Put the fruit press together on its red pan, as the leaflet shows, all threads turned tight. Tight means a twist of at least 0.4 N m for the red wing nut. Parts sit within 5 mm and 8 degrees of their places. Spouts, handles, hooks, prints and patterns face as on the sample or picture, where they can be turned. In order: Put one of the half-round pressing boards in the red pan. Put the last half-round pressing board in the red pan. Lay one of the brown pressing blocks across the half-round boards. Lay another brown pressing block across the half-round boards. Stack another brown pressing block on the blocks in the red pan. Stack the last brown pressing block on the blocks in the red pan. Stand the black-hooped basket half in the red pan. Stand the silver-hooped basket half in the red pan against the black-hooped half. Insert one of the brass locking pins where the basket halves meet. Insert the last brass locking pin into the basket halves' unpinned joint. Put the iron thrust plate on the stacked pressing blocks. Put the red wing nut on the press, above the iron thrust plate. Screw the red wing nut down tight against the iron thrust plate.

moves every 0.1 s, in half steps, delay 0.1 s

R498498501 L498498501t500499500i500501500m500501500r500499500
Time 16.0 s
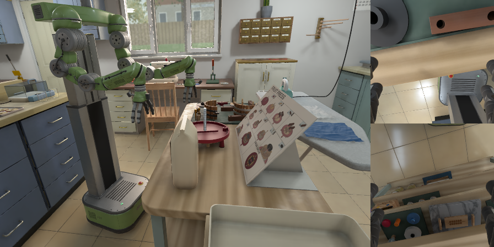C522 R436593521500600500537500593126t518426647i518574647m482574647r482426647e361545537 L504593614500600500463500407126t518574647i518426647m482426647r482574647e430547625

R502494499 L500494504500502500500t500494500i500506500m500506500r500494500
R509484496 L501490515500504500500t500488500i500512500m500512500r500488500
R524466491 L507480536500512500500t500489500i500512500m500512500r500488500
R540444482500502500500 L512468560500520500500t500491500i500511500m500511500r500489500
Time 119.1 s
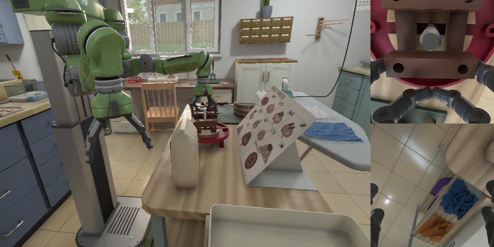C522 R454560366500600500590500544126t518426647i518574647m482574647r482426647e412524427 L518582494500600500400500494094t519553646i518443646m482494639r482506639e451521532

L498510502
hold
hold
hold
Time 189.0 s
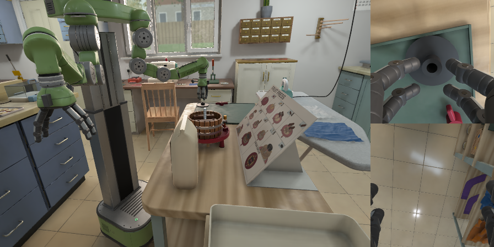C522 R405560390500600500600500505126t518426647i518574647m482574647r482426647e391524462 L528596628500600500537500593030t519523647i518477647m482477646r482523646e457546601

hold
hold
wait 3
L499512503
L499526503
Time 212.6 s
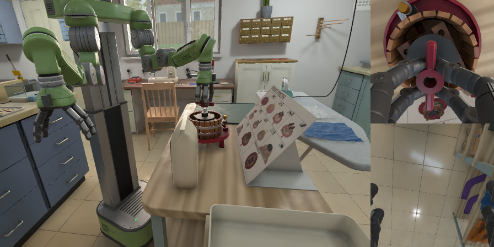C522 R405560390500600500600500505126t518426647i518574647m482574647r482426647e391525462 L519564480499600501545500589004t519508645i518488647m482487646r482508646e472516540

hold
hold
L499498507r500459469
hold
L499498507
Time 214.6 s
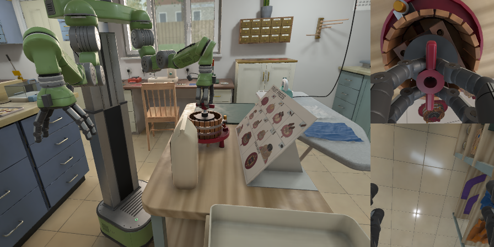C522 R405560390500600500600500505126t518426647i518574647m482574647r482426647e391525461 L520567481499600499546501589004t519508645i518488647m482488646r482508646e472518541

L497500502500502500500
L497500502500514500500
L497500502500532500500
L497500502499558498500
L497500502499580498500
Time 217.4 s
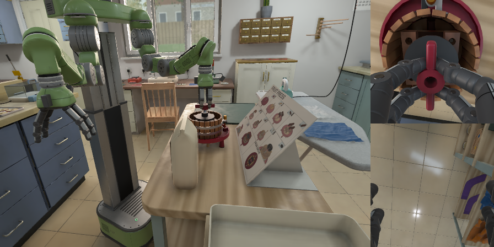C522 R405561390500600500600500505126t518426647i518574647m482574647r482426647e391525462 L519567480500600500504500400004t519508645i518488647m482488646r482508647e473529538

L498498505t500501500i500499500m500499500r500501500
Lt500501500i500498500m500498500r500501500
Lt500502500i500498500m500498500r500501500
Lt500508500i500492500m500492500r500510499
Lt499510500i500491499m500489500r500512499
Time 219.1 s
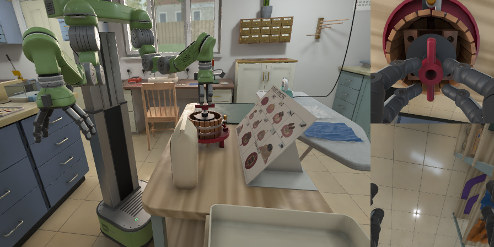C522 R405560390500600500600500505126t518426647i518574647m482574647r482426647e391525462 L519562479500600499504499400025t519521647i518479646m482480646r482521647e474525538

L489484467
L492494482
hold
L499498503
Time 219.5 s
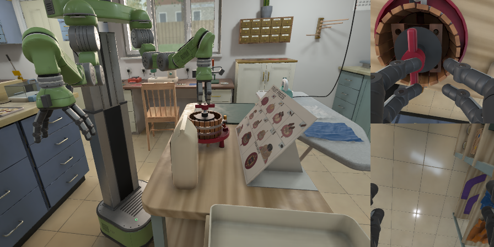C522 R405561390500600500600500505126t518426647i518574647m482574647r482426647e391525461 L517559473500600500504500400025t519521647i518479646m482480646r482521647e474520533

hold
hold
L497498504t500498500i500501501m500500501r500499500
Lt500488501i500502503m500502503r500495502
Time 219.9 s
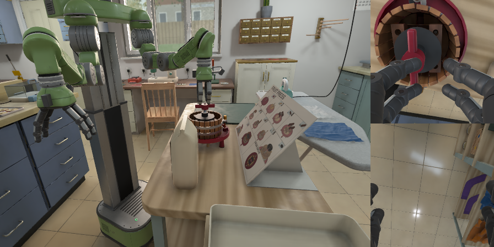C522 R405560390500600500600500505126t518426647i518574647m482574647r482426647e391525462 L517559473500600500504500400025t519520647i518479646m482479647r482521647e474520533

Lt500467499i500507507m500504507r500496507
Lt500450489i500509507m500510507r500491508
Lt500452483i500507506m500511505r500490506
Lt500470485i500509502m500508502r500492502
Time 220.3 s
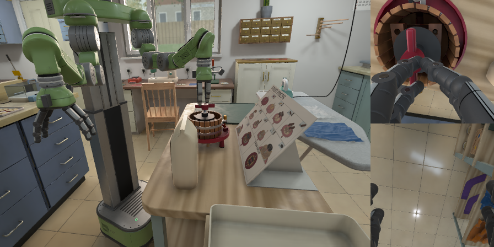C522 R405560390500600500600500505126t518426647i518574647m482574647r482426647e391525462 L517559473500600500504500400000t519486647i518477655m482483654r482517655e474520533

Lt500481488m500505500
Lt499492494i500522497m500504499r500497499
Lt496496496i500524492m500508493r500495494
Lt489505499i500524478m500505479r500494480
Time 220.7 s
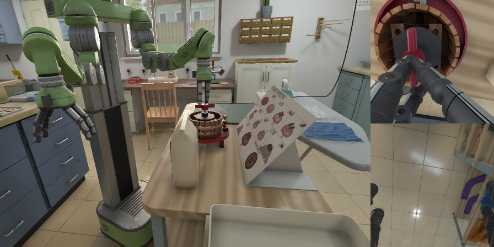C522 R405560390500600500600500505126t518426647i518574647m482574647r482426647e391525462 L517559473500600500504500400000t518481646i518472658m482491655r482510655e474520533

Lt486515500i500517461m500499463r500499463
Lt486517500i500511457m500495460r500503460
Lt494513500i500507469m500496474r500504473
Lt495508500i500497485m500497490
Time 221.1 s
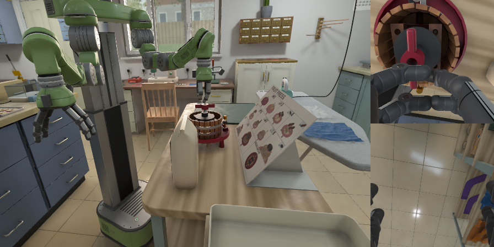C522 R405560390500600500600500505126t518426647i518574647m482574647r482426647e391525462 L517559473500600500504500400000t503497646i518490618m482492616r482507617e474520533

Lm500497495r500504497
Lt498501500i500499496r500502496
L497502504t499500500i500500498m500499497
L498512505
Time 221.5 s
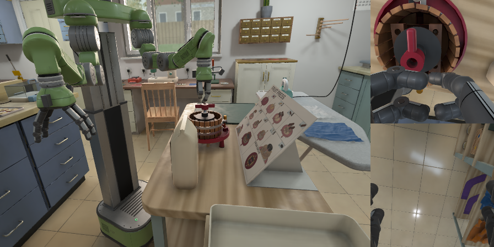C522 R405560390500600500600500505126t518426647i518574647m482574647r482426647e391525462 L517559473500600500504500400000t500501646i518488609m482489608r482511609e474520533

L498524505t501500500
L500528504t501500500
L496526505500496500500t501499501i500501499
L488516507500488500500t500499500
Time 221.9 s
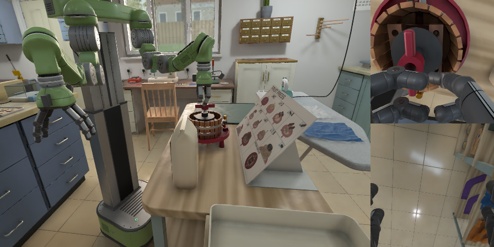C522 R405560390500600500600500505126t518426647i518574647m482574647r482426647e391525462 L517564473500600500504500400000t500501646i518488609m482489608r482511608e474523533

L477510515500478500500t500499500
L467502528500474500500
L468500541500474500500
L478498551500474500500
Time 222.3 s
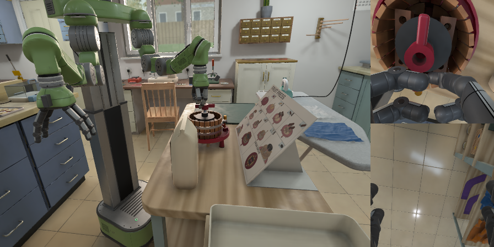C522 R405561390500600500600500505126t518426647i518574647m482574647r482426647e391525462 L512566476500600500519500402000t500500647i518489608m482489608r482511608e470527536

L495498556500474500500
L514500554501474502500t500497499
L531500547503474501500t500496499
L544500533503474501500
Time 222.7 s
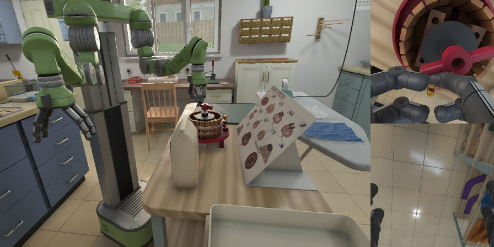C522 R405560390500600500600500505126t518426647i518574647m482574647r482426647e391525462 L512566486500600499537499407000t500503647i518489608m482489608r482511608e467529544

L551502517500474500500t501496499
L554502497500474500500
L547502481500474500500
L535500464500474500500t501502501
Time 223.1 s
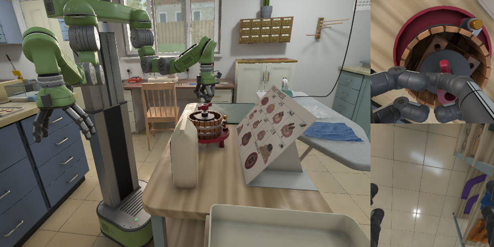C522 R405560390500600500600500505126t518426647i518574647m482574647r482426647e391525461 L523567488500600500554500416000t500496645i518489608m482489608r482511608e473527544

L520500454499474498500t500504502
L503498448499474498500
L486498451499474498500t500506503
L468498459499474498500
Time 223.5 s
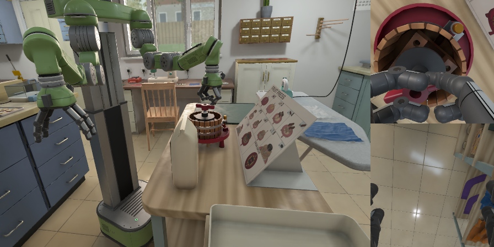C522 R406560390500600500600500505126t518426647i518574647m482574647r482426647e391525461 L526567477499600501570501429000t501497646i518489608m482489608r482511608e478520535

L454498471497474499500t499505502
L445500487497474499500t499503501
L445498504500474500500
L448500522500476500500t499499499
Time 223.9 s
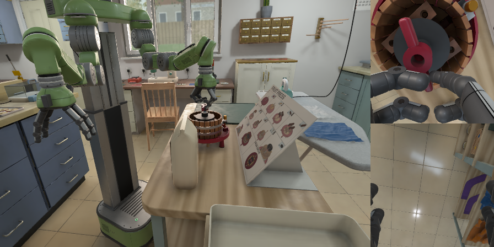C522 R405561390500600500600500505126t518426647i518574647m482574647r482426647e391525462 L517567473500600500581500441000t501504649i518489608m482489608r482511608e474520534

L460498539500476500500t499498498
L473500550501474502500t499496498
L490500556501474502500t499495497
L511500556501474502500t500494497
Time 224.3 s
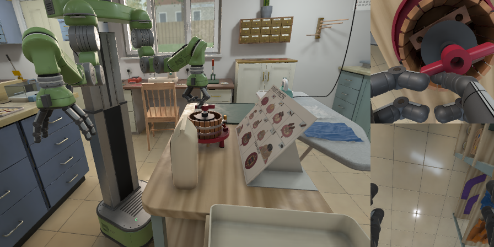C522 R405560390500600500600500505126t518426647i518574647m482574647r482426647e391525462 L510567481500600500591500459000t499504648i518489608m482489608r482511608e466525542

L527502549501474502500t501494497
L541502536501474502500t501494498
L551502522500474500500t501499500
L555502504500474500500t500500501
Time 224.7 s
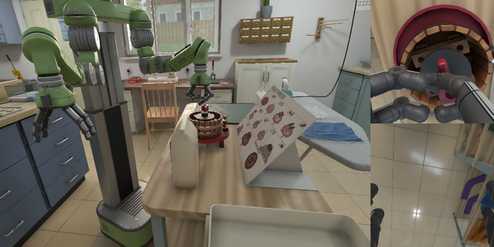C522 R405560390500600500600500505126t518426647i518574647m482574647r482426647e391525461 L517567488500600500597500477000t500494644i518489608m482489608r482511608e470524546

L551502485500474500500t500503502
L541502468500474500500t500505502
L527500458499474498500t500506503
L508498449499474498500t500507503
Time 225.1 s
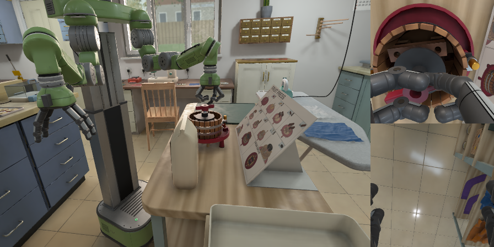C522 R405560390500600500600500505126t518426647i518574647m482574647r482426647e391525461 L526568484499600501600501493000t501494644i518489608m482489608r482511608e475520541

L490498450499474498500t499508503
L472498454499474498500t499506502
L458498466499474498500t499504501
L448498481497474499500
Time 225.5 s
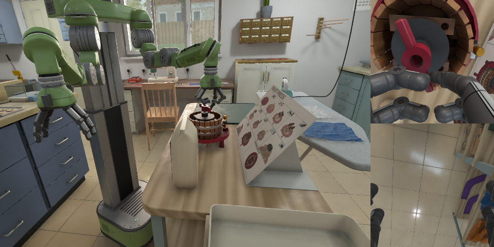C522 R405560390500600500600500505126t518426647i518574647m482574647r482426647e391525461 L523568473500600501599500512000t501504648i518489608m482489608r482511608e477515534

L447500500497474499500t499499499
L449500519500474500500
L458498535500474500500t500496499
L469500547501474502500
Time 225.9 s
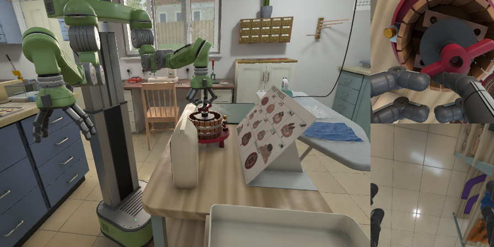C522 R405560390500600500600500505126t518426647i518574647m482574647r482426647e391525462 L513568473501600500595500531002t499507649i518489608m482489608r482511608e470517536

L486502556501474502500t500495499
L504502560501474502500t501494498
L524502555501474502500t501496498
L541502544501474502500t501498499
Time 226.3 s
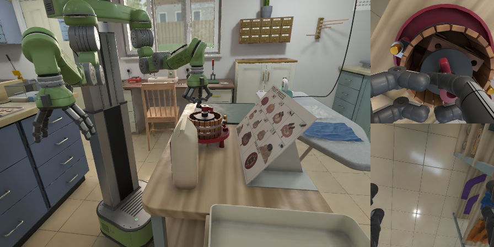C522 R405560390500600500600500505126t518426647i518574647m482574647r482426647e391525462 L511568483500600500588500548000t500498646i518489608m482489608r482511608e466520544

L550504527501474502500t501501501
L554502506500474500500t500503502
L551502489500474500500t500505502
L544500473500474500500t500506502
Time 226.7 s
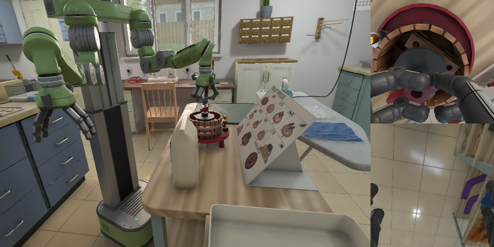C522 R405560390500600500600500505126t518426647i518574647m482574647r482426647e391525461 L521568487499600500578500563000t501495645i518489608m482489608r482511608e471518545

Re501498497 L533498461499474498500t499507502e533482461
L516498452499474498500t499505502
L497498449499474498500
L478496453499474498500t499500500
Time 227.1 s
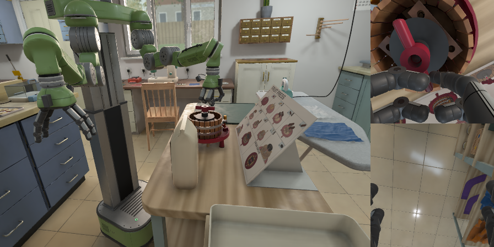C522 R405560390500600500600500505126t518426647i518574647m482574647r482426647e391525462 L527569478499600501564500577000t501504648i518489608m482489608r482511608e477514538

L462500464499474498500t499498499
L452498479499474498500t499496499
L447500495497476499500t499495498
L448500513497476499500t500494498
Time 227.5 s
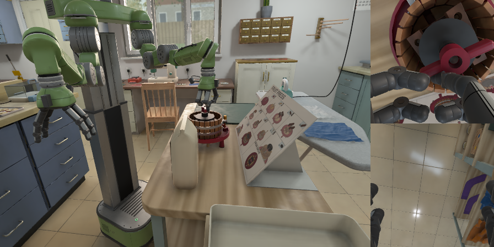C522 R405560390500600500600500505126t518426647i518574647m482574647r482426647e391525462 L520569471500600501549499587000t499505649i518489608m482489608r482511608e475511533

L453500531500474500500t500496499
L464502546501474502500t501497499
L480502555501474502500
L499502560501474502500t501500500
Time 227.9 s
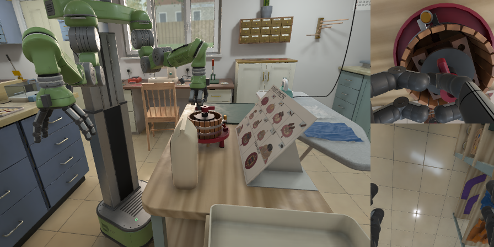C522 R405560390500600500600500505126t518426647i518574647m482574647r482426647e391525462 L511569477500600499532500595000t499497646i518489608m482489608r482511608e468514539

L518502556501474502500
L535504547501474502500t501503501
L546504534501474502500t501504502
L554500515500474500500t500506502
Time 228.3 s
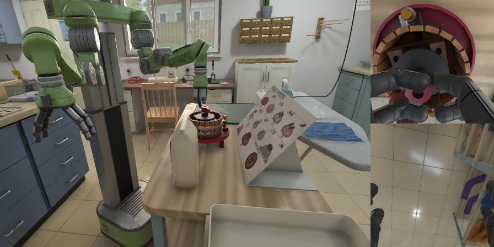C522 R405560390500600500600500505126t518426647i518574647m482574647r482426647e391525462 L516569487500600500514500599000t501495645i518489608m482489608r482511608e467515546

L555498496502474499500t499507502
L547498478502474499500t498505502
L535500464499474498500t498503501
L520498454499474498500
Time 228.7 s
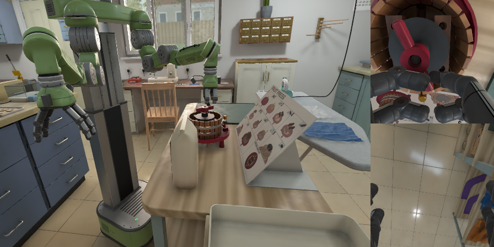C522 R405560390500600500600500505126t518426647i518574647m482574647r482426647e391525462 L526570484499600501495499600000t501504648i518489608m482489608r482511608e474512543

L502498451499474498500t499498499
L484498452499474498500t500496498
L468500459497474499500t500495498
L456498474497474499500t500494498
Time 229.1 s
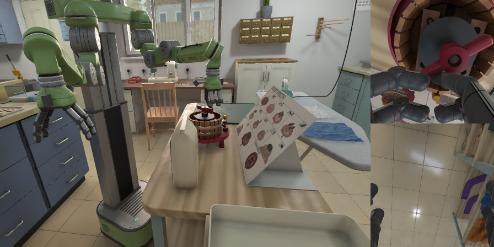C522 R405560390500600500600500505126t518426647i518574647m482574647r482426647e391525462 L525570473499600501474499597000t499504648i518489608m482489608r482511608e477506534

L449498487497474499500t500493498
L452500504499474498500
L461502513500478500500t501499499
L479502512t501500499
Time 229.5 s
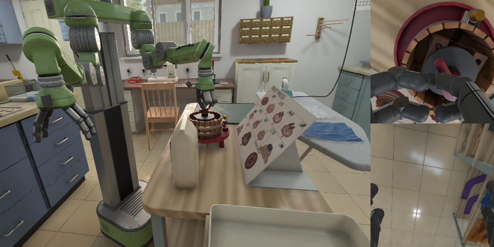C522 R405560390500600500600500505126t518426647i518574647m482574647r482426647e391525462 L517569472500600500459500591000t499496646i518489608m482489608r482511608e472508535

Lt501501500
Lt500503501
Lt500503502
L498500505500496500500t500504502
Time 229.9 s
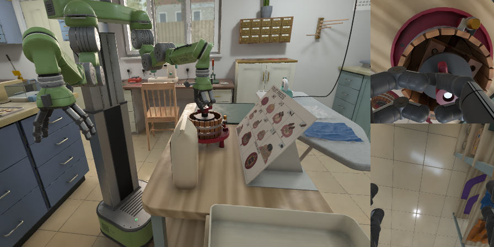C522 R405560390500600500600500505126t518426647i518574647m482574647r482426647e391525462 L516570472500600500456500590000t500496644i518489608m482489608r482511608e471509536

L495500507500486500500e498514501
L493498508500482500500t501505502
L495488507500488500500
L500478504t501505503
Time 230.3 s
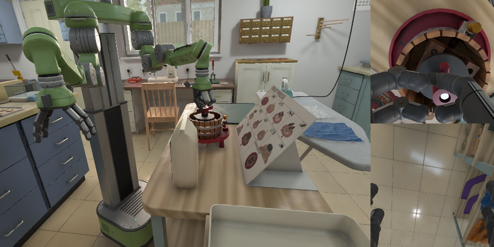C522 R405560390500600500600500505126t518426647i518574647m482574647r482426647e391525462 L515569473500600500448500586000t500498645i518489608m482489608r482511608e470510536

L501468502t500503502
L499470503t499500500
Lt499498499
hold
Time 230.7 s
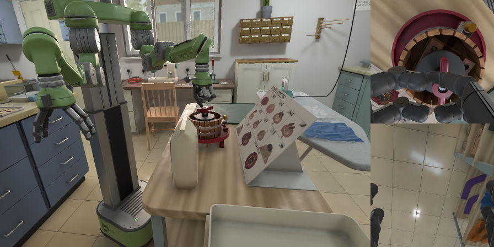C522 R405560390500600500600500505126t518426647i518574647m482574647r482426647e391525462 L515564473500600500448500585000t500502647i518489608m482489608r482511608e471507536

hold
Lt501502501i500500503m500499503r500500503
Lt504517505i500494517m500493517r500507517
Lt509540507i500472535m500472535r500528535
Lt513559502i500448535m500448535r500552535
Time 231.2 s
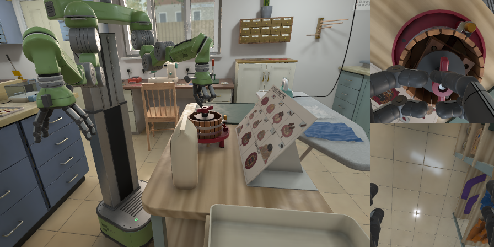C522 R405560390500600500600500505126t518426647i518574647m482574647r482426647e391525462 L515564473500600500448500585007t502510650i518486619m482486618r482514618e471507536

Lt512553496i500445520m500445520r500555520
Lt507536493m500463505r500537505
Lt506517495i500483499m500483499r500517499
Li500494499m500495499
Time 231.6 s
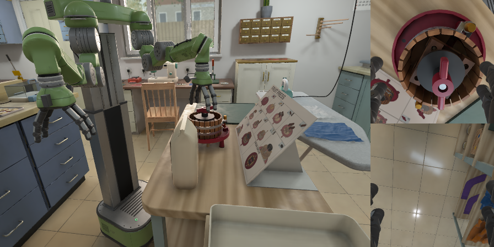C522 R405560390500600500600500505126t518426647i518574647m482574647r482426647e391525462 L515564473500600500448500585124t515570648i518429647m482429647r482571647e471507536

hold
L500498504t501496499i500505500m500504500r500495500
L501498511t500490500i500511500m500510500r500489500
L503500514t500488500i500512500m500512500r500489500
L505502518t500490499i500511499m500511499r500490499
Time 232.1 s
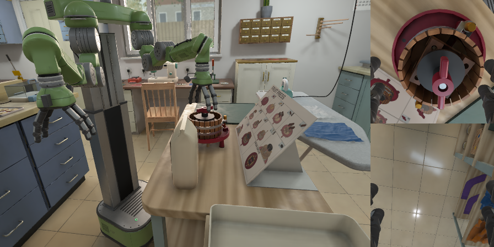C522 R405560390500600500600500505126t518426647i518574647m482574647r482426647e391525462 L516564473500600500448500585121t519569647i518431647m482431647r482568647e471507536

L507500517t500493499i500511499m500511499r500490499
L504500516t500495500i500511500m500511500r500489500
L504500516t500495500i500512500m500512500r500488500
L504502516t500494500i500513500m500513500r500488500
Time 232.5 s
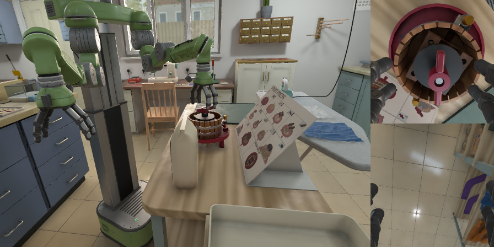C522 R405560390500600500600500505126t518426647i518574647m482574647r482426647e391525462 L517564476500600500448500585096t519558646i518446646m482446646r482555647e471508538

L506502515t500492500i500512500m500512500r500489500
L506500515t500492500i500512500m500512500r500488500
L506500515t500491500i500512500m500512500r500488500
L504502516t500491500i500512500m500512500r500488500
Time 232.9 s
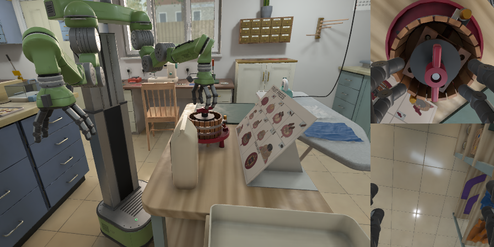C522 R405560390500600500600500505126t518426647i518574647m482574647r482426647e391525462 L518565478500600500448500585073t519549647i518460646m482460647r482541647e471509540

L503502514t500491500i500511500m500511500r500488500
L501500511t500490500i500505500m500505500r500495500
Lt500488500i500504500m500504500r500495500
Lt500488500
